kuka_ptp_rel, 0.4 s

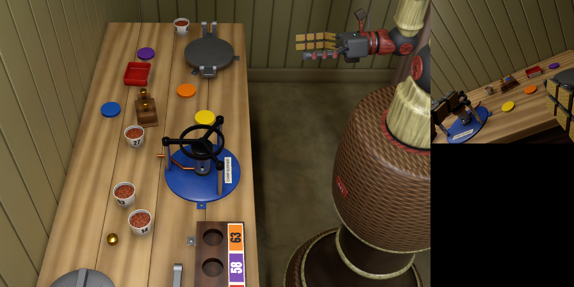R joints 104 1 54 127 91 85 19, 239 -301 215, 96 -25 -9, -27 -89 -37, 132. Torso joints 267. Camera 749 710 1030, -18 -66 -73, -97 26 0

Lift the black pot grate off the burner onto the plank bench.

PTP_REL {A1 -9.14, A2 2.24, A3 -7.31, A4 -3.50, A5 -12.43, A6 -4.28, A7 15.24}
